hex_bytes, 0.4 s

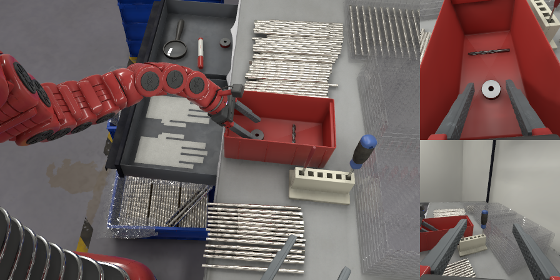R 162 636 177, 57 7 82, 82 -3 -57, 80. L 114 898 593, 71 70 -9, -12 0 -99, 55. Camera 1642, 0 85 53, 100 0 0

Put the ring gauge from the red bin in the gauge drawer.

80080080080080080000079880C8D17FD8057DA510
